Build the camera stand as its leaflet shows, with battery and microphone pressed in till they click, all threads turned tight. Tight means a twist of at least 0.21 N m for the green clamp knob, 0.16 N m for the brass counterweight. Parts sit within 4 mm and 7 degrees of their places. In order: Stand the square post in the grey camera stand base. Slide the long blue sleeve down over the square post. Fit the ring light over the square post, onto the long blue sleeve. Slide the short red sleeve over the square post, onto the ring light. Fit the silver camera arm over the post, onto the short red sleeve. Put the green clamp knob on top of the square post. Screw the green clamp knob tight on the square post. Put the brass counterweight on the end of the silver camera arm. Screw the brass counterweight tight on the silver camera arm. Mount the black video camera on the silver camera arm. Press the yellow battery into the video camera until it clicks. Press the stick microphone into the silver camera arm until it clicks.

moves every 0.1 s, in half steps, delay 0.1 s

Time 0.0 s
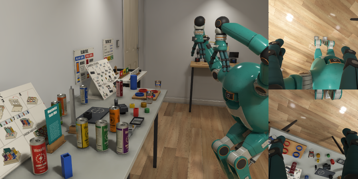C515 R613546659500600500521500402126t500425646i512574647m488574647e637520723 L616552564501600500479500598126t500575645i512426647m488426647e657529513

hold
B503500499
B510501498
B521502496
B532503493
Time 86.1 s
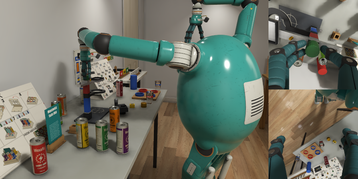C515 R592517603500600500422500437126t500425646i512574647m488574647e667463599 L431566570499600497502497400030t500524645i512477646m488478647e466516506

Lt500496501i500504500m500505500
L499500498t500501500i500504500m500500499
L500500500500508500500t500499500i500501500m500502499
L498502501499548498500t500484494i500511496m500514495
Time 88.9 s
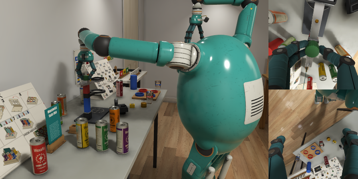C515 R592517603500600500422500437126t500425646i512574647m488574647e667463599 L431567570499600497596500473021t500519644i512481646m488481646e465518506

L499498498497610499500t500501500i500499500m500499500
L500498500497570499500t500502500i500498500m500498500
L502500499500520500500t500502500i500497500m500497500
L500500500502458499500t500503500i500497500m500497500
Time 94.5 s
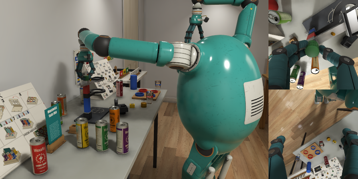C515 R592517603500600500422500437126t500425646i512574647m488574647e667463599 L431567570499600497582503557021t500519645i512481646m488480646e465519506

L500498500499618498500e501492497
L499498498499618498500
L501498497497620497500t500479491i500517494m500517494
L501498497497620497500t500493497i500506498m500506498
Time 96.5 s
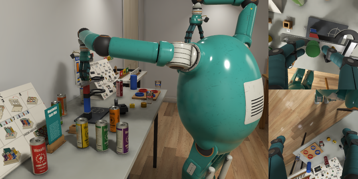C515 R592517603500600500422500437126t500425646i512574647m488574647e667463599 L431567570498600497501503600038t500528645i512473647m488473647e465518506

L500500500501378502500
L499498498502378504500
L499500498502380504500
L499500498503380501500
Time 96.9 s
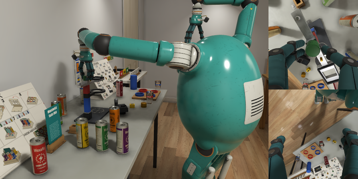C515 R592517603500600500422500437126t500425646i512574647m488574647e667463599 L431567570498600497423500564038t500528645i512473647m488473647e465517506

L499500498503378501500
L501500497502378504500
L501500497502378504500
L502500499501378502500
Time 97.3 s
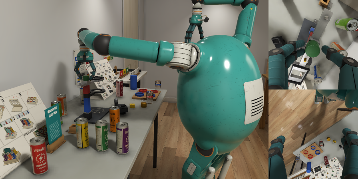C515 R592517603500600500422500437126t500425646i512574647m488574647e667463599 L431567570498600497402498480038t500528645i512473647m488473647e465517505

L500500500503378501500t500496500i500504500m500505500
L500500500503380503500i500505500
L502500499502388504500t500496500i500505500m500505500
L502500499501428502500t500496500i500505500m500505500
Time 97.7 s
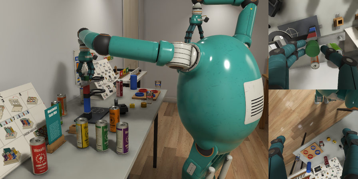C515 R592517603500600500422500437126t500425646i512574647m488574647e667463599 L431567570498600497454497411031t500525645i512476647m488477647e465517505

L501500502500472500500t500496500i500505500m500505500
L500500500t500496500i500505500m500500499
Lt500494498i500505498m500506498
L499500498500508500500t500478491i500516494m500518494
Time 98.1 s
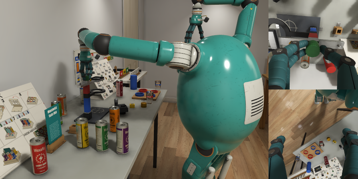C515 R592517603500600500422500437126t500425646i512574647m488574647e667463599 L431567570499600497474497403026t500522646i512480647m488479647e465517505

L500500500499546498500t500466481i500527488m500529488
L498498501499586498500t500463477i500530485m500531485
L498498501499606498500t500463477i500531485m500532485
L497498499499610498500m500531485
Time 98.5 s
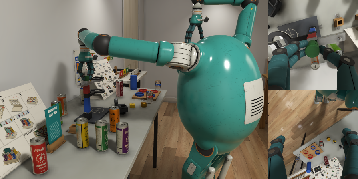C515 R592517603500600500422500437126t500425646i512574647m488574647e667463599 L431567570499600497437497423021t500519644i512481646m488481646e465517505

L500498500497612499500
L500498500497610499500
L498498501497610499500
L498498501497610499500
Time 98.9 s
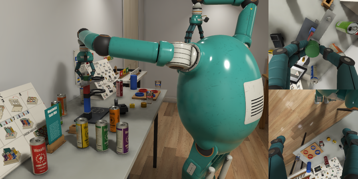C515 R592517603500600500422500437126t500425646i512574647m488574647e667463599 L431567570499600497400499492021t500519644i512481646m488481646e465518505

L501498502497612499500e501492502
L501498502497612499500
L501498502499610498500
L499498503499610498500
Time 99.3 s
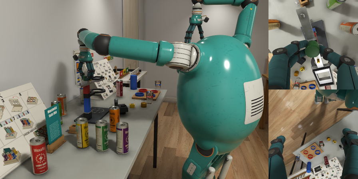C515 R592517603500600500422500437126t500425646i512574647m488574647e667463599 L431567570499600496426502568021t500519644i512481646m488481646e465517506

L500498500499612498500
L501498502499612498500
L501498502499610498500
L503498501499610498500
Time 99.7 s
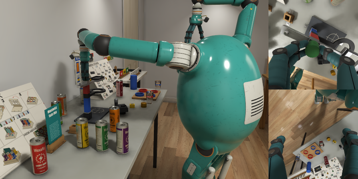C515 R592517603500600500422500437126t500425646i512574647m488574647e667463599 L431567570499600496498504600021t500519644i512481646m488481646e465518507

L503498501501612497500
L502498499501606497500
L502498499499582498500
L502498499499558498500
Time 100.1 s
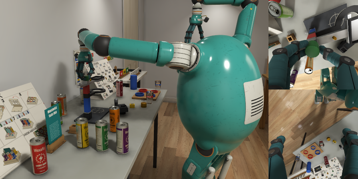C515 R592517603500600500422500437126t500425646i512574647m488574647e667463599 L431567570499600497569503573021t500519644i512481646m488481646e465518506

L501498502499546498500
L500498500500542500500
L503498501502532499500
L502498499501520497500
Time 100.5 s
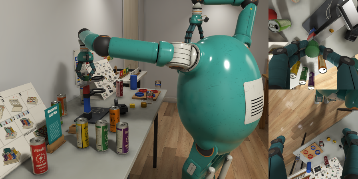C515 R592517603500600500422500437126t500425646i512574647m488574647e667463599 L431568570498600497588503547021t500519644i512481646m488481646e465518506

L500496500499516498500
L501496502500516500500
L501498502500516500500
L500498500502514499500
